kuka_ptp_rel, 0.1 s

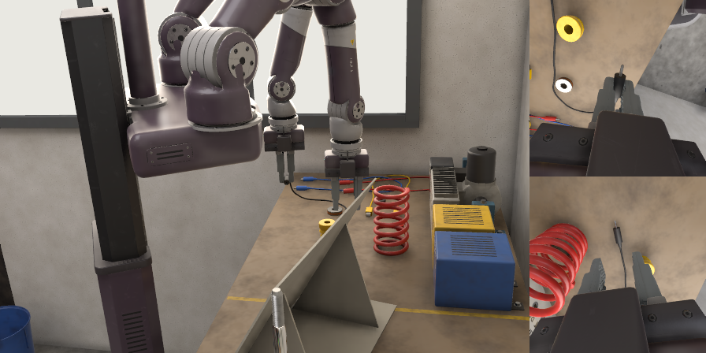R joints -30 48 32 94 4 7 136, 358 -18 898, -2 0 -100, -94 33 2, 38. L joints -17 33 42 120 1 -15 -93, 265 129 930, 0 0 -100, -95 32 0, 12. Torso joints 861. Base. Camera -142 -1200 1450, 24 91 -35, 96 -28 -7

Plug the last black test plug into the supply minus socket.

R: PTP_REL {A1 -0.05, A2 0.40, A3 0.02, A4 -0.31, A5 -0.12, A6 -0.13, A7 0.17}
L: PTP_REL {A1 -0.07, A2 -0.01, A3 0.00, A4 0.01, A5 0.09, A6 -0.01, A7 -0.02}
L: GRIP(0.0)
